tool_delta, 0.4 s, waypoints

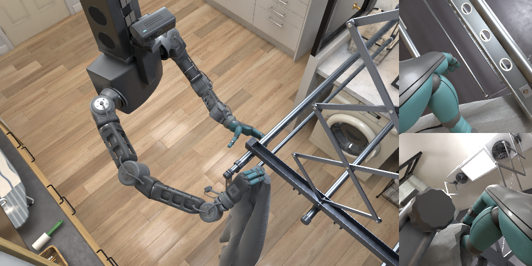R 170 1095 504, 85 18 50, 16 -98 8, 8, tips 14 24 124, 21 47 125, 4 47 125, -11 42 119. L 158 1259 702, 7 0 -100, -100 -1 -7, 96, tips 15 31 112, 21 -124 112, 4 -125 114, -12 -125 110. Base. Camera 2785, -3 85 52, 100 4 0

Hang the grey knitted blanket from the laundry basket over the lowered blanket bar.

R500504499499500500492t506547478i496475485m502487491r500499500 L502491571493500500500t500505494i500495495m500495494r500494495 B500500500
